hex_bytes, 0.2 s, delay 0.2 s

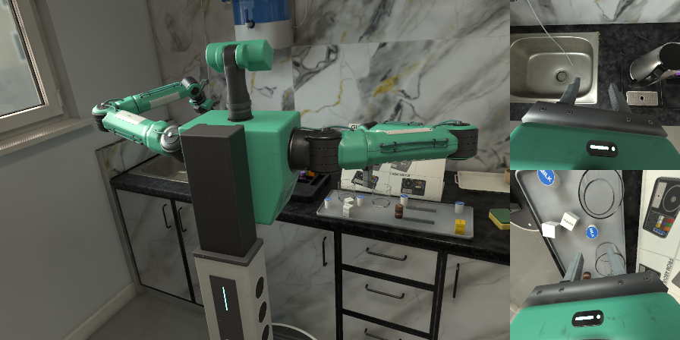R 387 687 1394, 0 100 1, 49 0 87, 46. L -258 459 1777, 24 81 53, 79 15 -59, 56. Base. Camera 804, -4 39 92, 99 10 0

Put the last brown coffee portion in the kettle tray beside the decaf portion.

5D47328317E77F67FD9518028047FF8008008007CB800800800
